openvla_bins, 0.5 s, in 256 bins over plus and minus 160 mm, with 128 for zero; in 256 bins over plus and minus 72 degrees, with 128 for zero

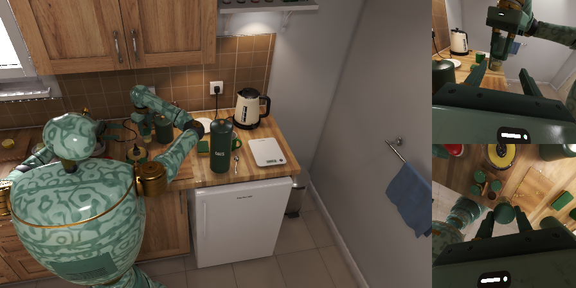R -336 -63 1486, -3 74 67, 59 -53 61, 43. L -462 -59 1464, 100 -1 2, 2 66 -75, 70. Base. Camera 1215, 2 -74 -67

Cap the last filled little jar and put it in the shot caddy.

120 127 117 129 98 101 77 165 147 150 128 128 128 163 128 128 128
